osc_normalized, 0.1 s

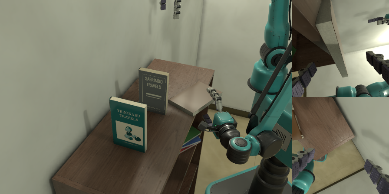R 460 -404 247, 0 0 -100, 0 -100 0, 116. L 456 -56 11, -18 -98 0, 0 0 100, 116. Camera 993 644 639, -31 -76 -58, -93 38 0

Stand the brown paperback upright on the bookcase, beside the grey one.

[0.000, 0.000, 0.000, 0.000, 0.000, 0.000, -1.00, 0.000, 0.000, 0.000, 0.000, 0.000, 0.000, -0.31]
